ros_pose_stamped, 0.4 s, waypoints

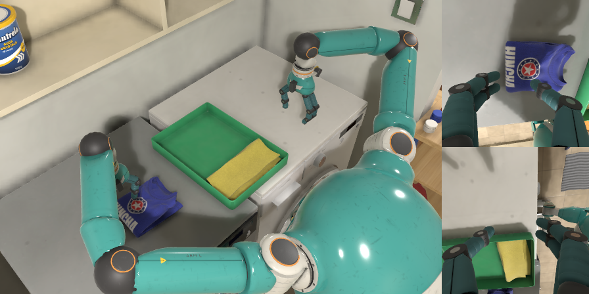R 400 -239 138, 0 0 -100, -100 4 0, 70, tips 0 -44 146, 12 43 147, -12 43 147. L 533 333 92, 1 -11 -99, -6 -99 11, 50, tips 0 34 145, 12 -33 147, -12 -34 147. Base. Camera -133 617 1003, 49 -49 -72, -71 -71 -1
right_pose: {position: {x: 0.3997, y: -0.2393, z: 0.1380}, orientation: {x: 0.692, y: -0.722, z: 0.000, w: 0.001}}
right_gripper: {position: 0.0700}
right_thumb: {thumb_x: 0.0000, thumb_y: -0.0445, thumb_z: 0.1456}
right_index: {index_x: 0.0115, index_y: 0.0426, index_z: 0.1471}
right_middle: {middle_x: -0.0115, middle_y: 0.0426, middle_z: 0.1472}
left_pose: {position: {x: 0.5329, y: 0.3334, z: 0.0918}, orientation: {x: 0.998, y: -0.027, z: 0.006, w: 0.056}}
left_gripper: {position: 0.0503}
left_thumb: {thumb_x: 0.0000, thumb_y: 0.0339, thumb_z: 0.1455}
left_index: {index_x: 0.0115, index_y: -0.0334, index_z: 0.1468}
left_middle: {middle_x: -0.0115, middle_y: -0.0336, middle_z: 0.1467}
base: {forward: 0.0000, left: 0.0000, turn_left: 0.000}

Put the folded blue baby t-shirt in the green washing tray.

right_pose: {position: {x: 0.3996, y: -0.2392, z: 0.1380}, orientation: {x: 0.692, y: -0.722, z: 0.000, w: 0.001}}
right_thumb: {thumb_x: 0.0000, thumb_y: -0.0442, thumb_z: 0.1456}
right_index: {index_x: 0.0115, index_y: 0.0426, index_z: 0.1466}
right_middle: {middle_x: -0.0115, middle_y: 0.0423, middle_z: 0.1472}
left_pose: {position: {x: 0.5352, y: 0.3401, z: 0.0257}, orientation: {x: 0.998, y: -0.023, z: 0.009, w: 0.052}}
left_gripper: {position: 0.0501}
left_thumb: {thumb_x: 0.0000, thumb_y: 0.0337, thumb_z: 0.1454}
left_index: {index_x: 0.0115, index_y: -0.0339, index_z: 0.1463}
left_middle: {middle_x: -0.0115, middle_y: -0.0337, middle_z: 0.1462}
base: {forward: 0.0000, left: -0.0001, turn_left: 0.000}
